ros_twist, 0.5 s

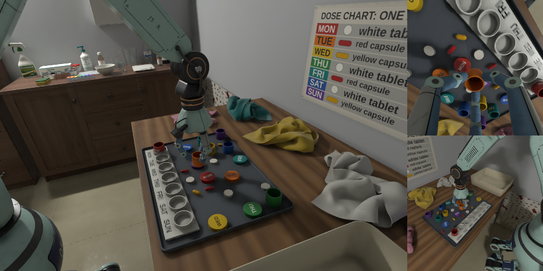R 434 -34 857, 0 -1 -100, 0 100 -1, 32, tips 0 -24 146, 20 11 146, -22 14 146. Camera 157 -511 1220, 47 74 -48, 83 -56 -6

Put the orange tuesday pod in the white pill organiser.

twist: {linear: {x: -0.098, y: 0.204, z: -0.005}, angular: {x: 0.00, y: 0.00, z: 0.00}}
gripper: {position: 0.018}
thumb: {thumb_x: 0.000, thumb_y: 0.000, thumb_z: 0.000}
index: {index_x: 0.002, index_y: 0.000, index_z: 0.001}
middle: {middle_x: 0.000, middle_y: -0.003, middle_z: -0.003}
